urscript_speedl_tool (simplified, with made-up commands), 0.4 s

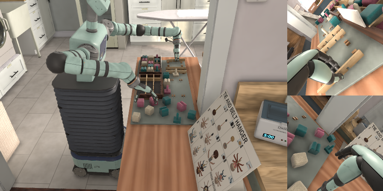R -8 705 970, 0 100 0, 100 0 -8, 81, tips 13 -10 103, 18 89 104, 3 90 105. L 229 820 1671, 0 100 0, -8 0 100, 6, tips 13 -31 105, 18 -50 105, 4 -48 105. Base. Camera 849, -1 57 82, 100 3 0

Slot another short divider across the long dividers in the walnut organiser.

right: speedl(in_tool([0.000, 0.000, 0.000, 0.00, 0.00, 0.00]), a=5)
right: rq_move(0)
right: set_thumb([0.000, 0.000, 0.000])
right: set_index([0.000, 0.000, 0.000])
right: set_middle([0.000, 0.000, 0.000])
left: speedl(in_tool([-0.001, 0.000, -0.001, 0.00, 0.00, 0.00]), a=5)
left: rq_move(255)
left: set_thumb([0.000, -0.003, -0.001])
left: set_index([0.000, 0.009, 0.000])
left: set_middle([0.000, 0.003, 0.000])
set_base([0.000, 0.000, 0.000])
